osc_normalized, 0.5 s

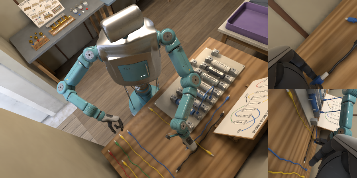R 501 -161 184, 70 12 -71, -17 99 0, 18, tips 15 24 124, 15 71 126, 7 44 74. L 636 259 63, 2 2 -100, -82 -57 -3, 2, tips 15 -34 124, 16 -59 126, 6 -44 69. Base. Camera 756 113 1147, -48 -13 -87, 9 98 -20

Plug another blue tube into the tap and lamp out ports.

[0.000, 0.000, 0.000, 0.000, 0.000, 0.000, 0.62, 0.000, 0.000, 0.000, 0.000, 0.000, 0.000, 0.000, 0.000, 0.000, 0.052, -0.066, 0.450, 0.186, -0.170, -0.444, 1.00, 0.000, 0.000, 0.000, 0.000, 0.000, 0.000, 0.001, -0.002, -0.027, 0.000, 0.000, 0.000]
